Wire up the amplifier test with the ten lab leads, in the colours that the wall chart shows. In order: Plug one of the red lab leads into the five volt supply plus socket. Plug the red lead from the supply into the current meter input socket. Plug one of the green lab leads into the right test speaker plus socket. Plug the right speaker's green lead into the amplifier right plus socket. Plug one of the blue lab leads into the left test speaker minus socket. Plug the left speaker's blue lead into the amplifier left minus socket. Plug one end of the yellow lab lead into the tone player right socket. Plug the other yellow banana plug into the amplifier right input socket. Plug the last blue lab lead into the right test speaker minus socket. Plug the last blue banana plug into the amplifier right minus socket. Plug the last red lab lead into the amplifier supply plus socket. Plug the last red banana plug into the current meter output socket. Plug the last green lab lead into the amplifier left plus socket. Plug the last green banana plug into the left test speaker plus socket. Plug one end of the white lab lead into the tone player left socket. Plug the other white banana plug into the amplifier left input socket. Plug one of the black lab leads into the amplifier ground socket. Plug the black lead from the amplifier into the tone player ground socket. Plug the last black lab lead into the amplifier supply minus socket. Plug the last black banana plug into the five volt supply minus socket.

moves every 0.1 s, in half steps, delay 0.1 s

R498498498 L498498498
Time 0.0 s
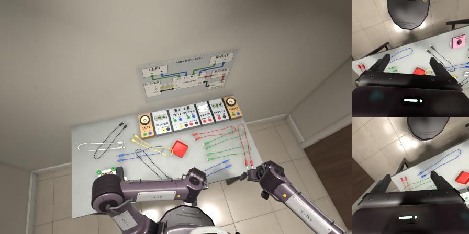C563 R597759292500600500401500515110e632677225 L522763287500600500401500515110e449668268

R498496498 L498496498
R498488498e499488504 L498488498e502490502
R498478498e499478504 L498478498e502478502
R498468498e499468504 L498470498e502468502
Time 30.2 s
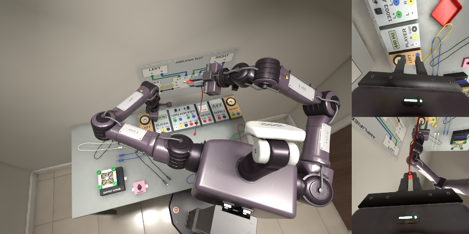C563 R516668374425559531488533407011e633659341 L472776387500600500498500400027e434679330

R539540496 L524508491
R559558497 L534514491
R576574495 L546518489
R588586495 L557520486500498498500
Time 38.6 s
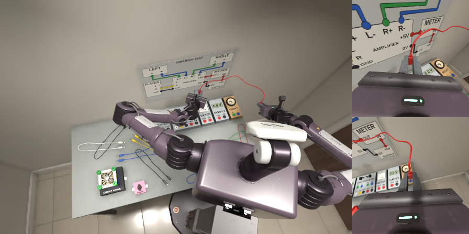C563 R623752398483562577598514511011e684694287 L539755422530539587594503466011e447693350

R498492502 L501484504513504496500
L502490502
L502496498502500498500
hold
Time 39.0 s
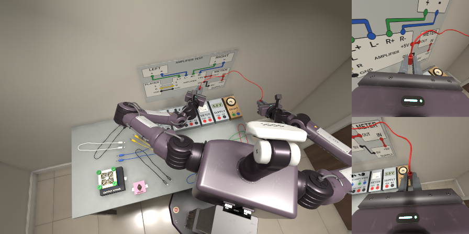C563 R622749400488560579599500515011e683694289 L539750426534526590593500464011e448694350

hold
L500498498
hold
L500498498
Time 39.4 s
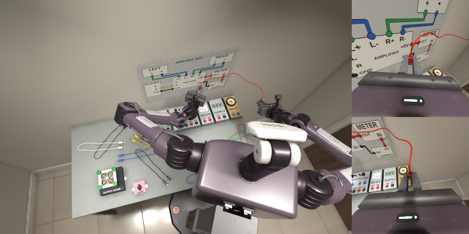C563 R622749400488560579599500515011e683694289 L539750426534525590594500465011e448695350

L502498498
R503500496
hold
R500498498 L501498496
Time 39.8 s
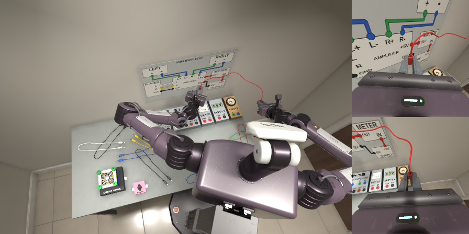C563 R623750400488560579599500515011e683694289 L539750426534525590594500465011e448695351

hold
hold
B500499501
B498492507
B495480519
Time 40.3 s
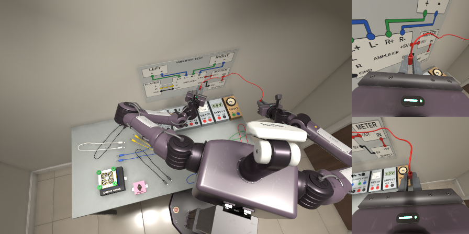C563 R623750400488560579599500515011e683694289 L539749426534525590594500465011e449695350

B492466533
B490455543
B488448548
B488447549
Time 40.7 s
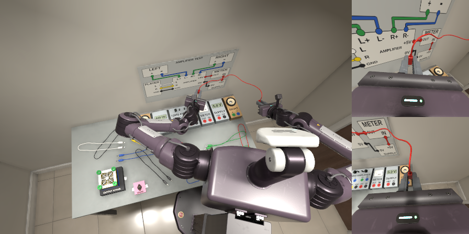C563 R622749400481561577597500524011e694693294 L537750417526525593596500473011e454695334

B489450546
B491458540
B494469530
B497483517
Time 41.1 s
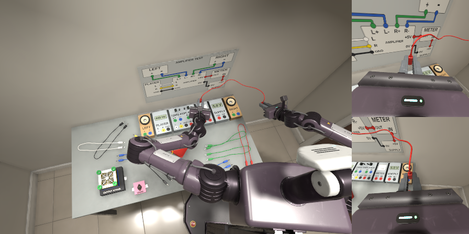C563 R625750397470560574593500537011e708694304 L538749402512525596599500487011e466695309

hold
hold
hold
hold
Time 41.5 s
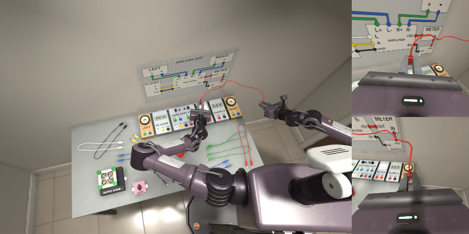C563 R624750398468560573592500540011e711694306 L537750401510525596600500490011e469695304

hold
hold
hold
hold
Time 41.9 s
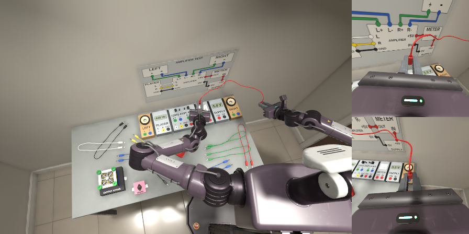C563 R624749397468560573592500540011e711694306 L537749400510525596600500490011e468695304

hold
hold
hold
R494502513 L499498506
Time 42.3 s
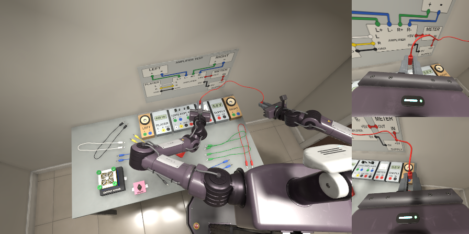C563 R624750397468560573592500540011e711694306 L537750400510525596600500490011e469695304

R485508534 L496498516
R471514558 L490500529
R460520577 L486500542500498500500
R448526591 L480502552
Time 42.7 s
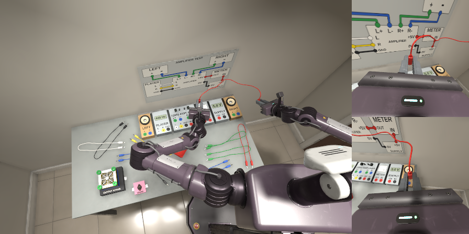C563 R622751403468560573592500540011e707696312 L536749403510525596600500490011e469695305

R438530600 L477506557
R429534596 L475510561500498500500
R421538583502502500500 L472514563
R413544541 L474530553500498500500
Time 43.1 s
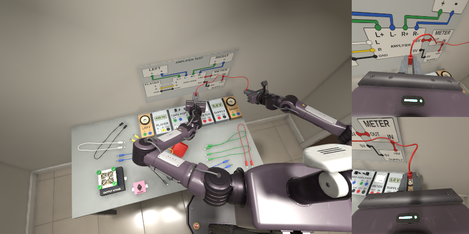C563 R607759427468561573592500540011e689702328 L531751418508525596600500492011e471695309

R410550491502500500500 L472544536500496500500
R429548437504500501500 L481550503e519520519
R451544398 L492552471500498500500e513520508
R469548382 L502550446500496500500e508524499
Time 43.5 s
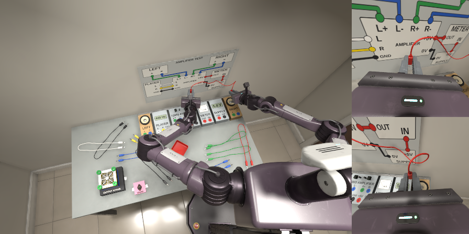C563 R588770428468560574592500540011e674708333 L525761426506526596600500493011e475699314

R475554387 L504552430
R477566410 L506554418502496500500
R475576438502502502500 L507552414
R478574472 L507542424
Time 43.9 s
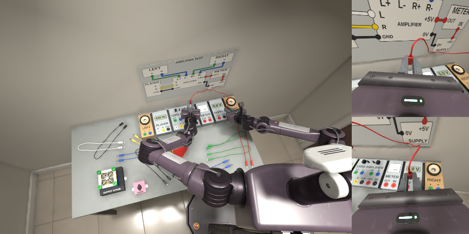C563 R582782404468559574592500540011e675715329 L525773411504525597600499496011e476704311

R484564500 L510530437500498502500
R490546513 L509518455
R494530513 L506508473
R497516508 L504502484
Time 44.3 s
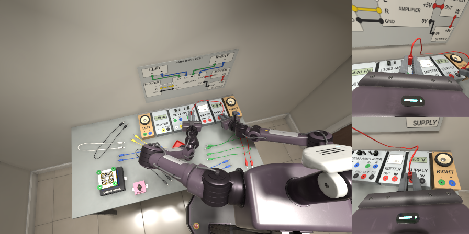C563 R577796403469558575592500539011e667721328 L526780398502525597600500497011e476709308

R500508502 L503502490
R500502500
hold
hold
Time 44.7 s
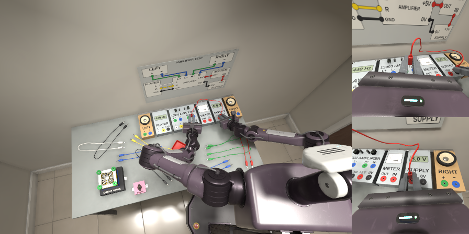C563 R576799404468558575592500539011e665722328 L527781396502525597600500497011e476710308

hold
hold
hold
hold
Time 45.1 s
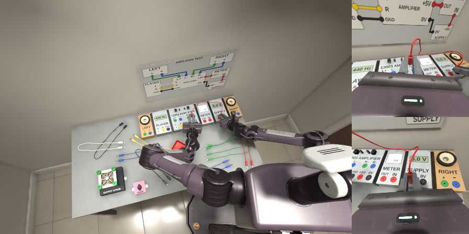C563 R576799404468558575592500539011e665722328 L527781396502525597600500497011e476710308

R504496499 L503496496
hold
hold
L502498498
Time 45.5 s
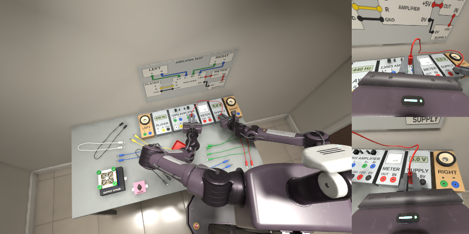C563 R577799404468558575592500539011e665722328 L527781396502525597600500497011e476710308

hold
hold
hold
R502506498
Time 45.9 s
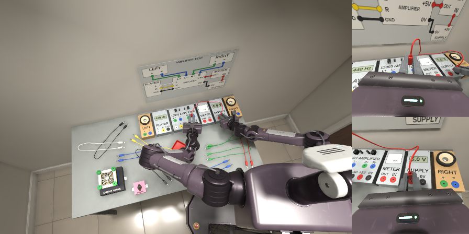C563 R577799404468558575592500539011e665722328 L527781396502525597600500497011e476710308

R502512498
R502512498
R502508498
R502508498
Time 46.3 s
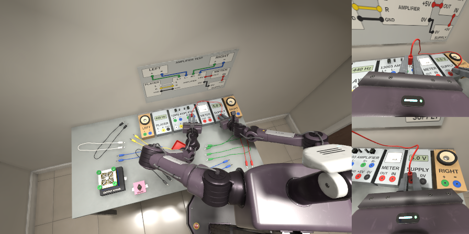C563 R577801405468558575592500539011e664723328 L527781396502525597600500497011e476710308

R503510496
R503510496
R502514498
hold
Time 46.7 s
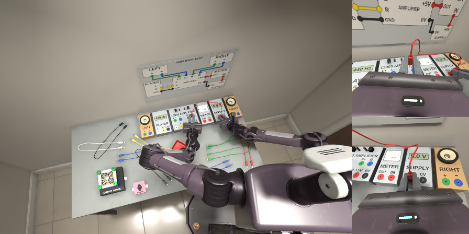C563 R577803404468558575592500539011e663724327 L527781396502525597600500497011e476710308

hold
hold
R502510498
R502518498 L502498498
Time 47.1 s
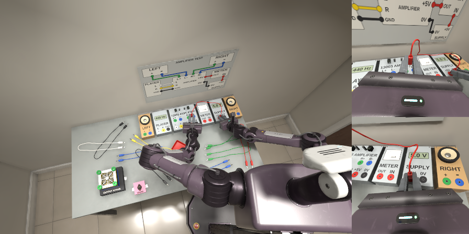C563 R577804404468558575592500539011e662724327 L527781396502525597600500497011e476710308

R502522498
R502528498
R502526498
R502522498
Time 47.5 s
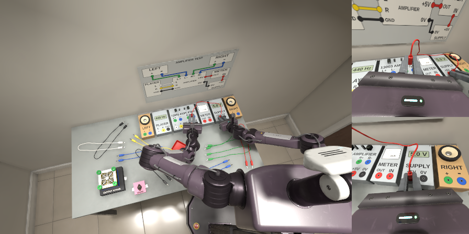C563 R577806404468557576592501538011e660725327 L527781395502525597600500497011e476710308

hold
hold
hold
hold
R502514498496498497500
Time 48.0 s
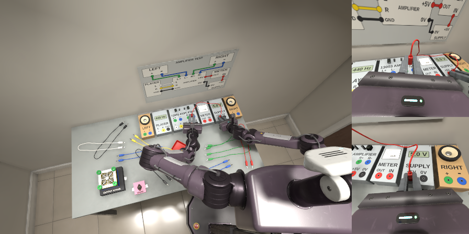C563 R577806404468557576592500538011e660725327 L527781395502525597600500497011e477710308

R502504498
R502498498
R502494498
hold
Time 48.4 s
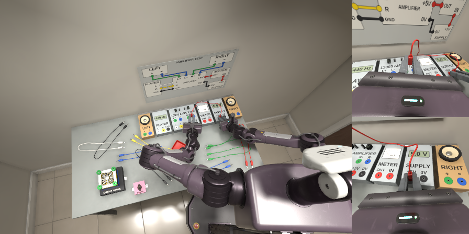C563 R577806404468558575592500539011e661725327 L527781396502525597600500497011e476710308

hold
hold
hold
R502494498502500500516
hold
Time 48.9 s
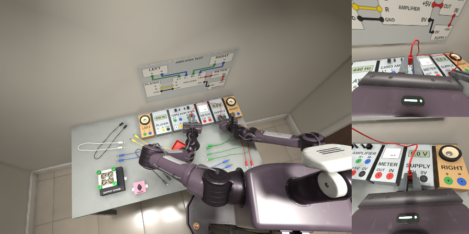C563 R577806404468559574592500539011e661725327 L527781396502525597600500497011e476710308

hold
hold
R503500494
R506498489
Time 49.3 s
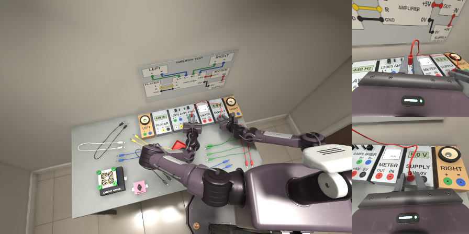C563 R577805405468558575592500539027e662724327 L527781396502525597600500497011e476710308

R511494477
R522486463
R533476452 L507500497
R554464449e568472494 L524506500e518512517
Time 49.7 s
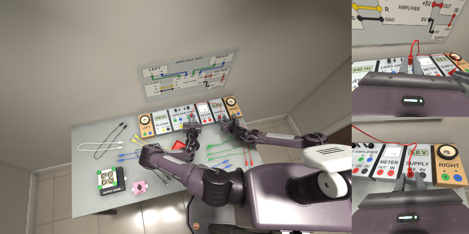C563 R579804400468558575592500539027e666724326 L527781396503525597600500497011e476710308

R576454455 L546514501e532524527
R594446480 L579520500e550542532
R604442506 L604524493500498500500e566554534
R605442518 L610524494
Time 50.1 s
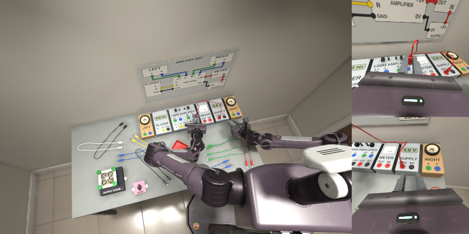C563 R592796391468558575592500539027e684716323 L534783396502525597600500497011e483715312

R595446516 L601528499
R572456505 L575536511
R551468496 L545540521
R527484496 L521534521
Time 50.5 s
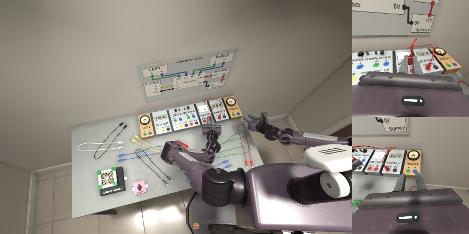C563 R615783394468558575592500539027e701705316 L558791397501525597600500498011e499727317

R509494497 L506526517
L499518510
L499508506
hold
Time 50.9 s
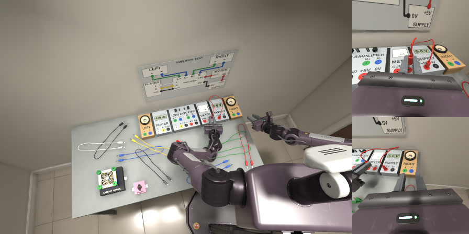C563 R619781394468558575592500539027e703703313 L561797401502525597600500498011e505730318

R500498498
L498498498
hold
hold
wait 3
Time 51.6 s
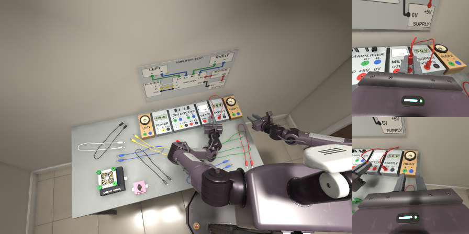C563 R619781394468558575592500539027e703703313 L561798402502525597600500498011e505730318

R496498497 L498498498
hold
L498498498
R498500498
hold
L498500498
L498506498
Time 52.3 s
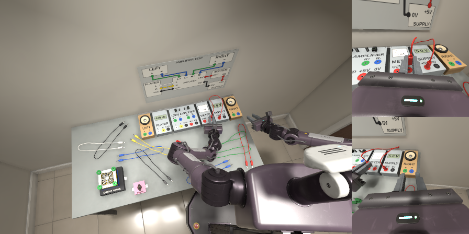C563 R618781394468558575592500539027e703703313 L561798402502525597600500498011e505730318

L499510496
L498510498
L498510498
L500510498
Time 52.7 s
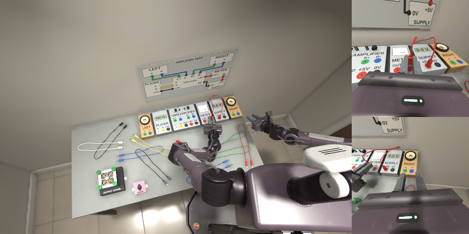C563 R618781394468558575592500539027e703703313 L561800401502525597600500498011e506731317

L500510498
L498508498
L498508498
L498506498
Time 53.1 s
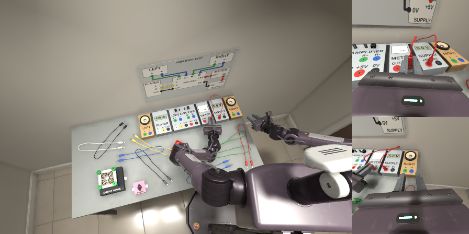C563 R618781394468558575592500539027e703703313 L561802401502525597600500498011e507732317

hold
hold
hold
L498512498
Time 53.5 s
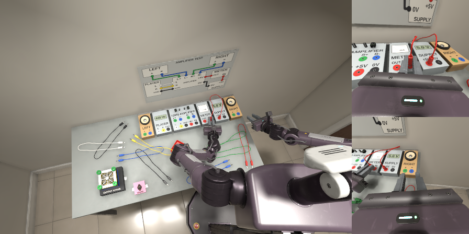C563 R618781394468558575592500539027e703703313 L561803401502525597600500498011e508733316

L498520498
L498524498
L498528500
L498524500
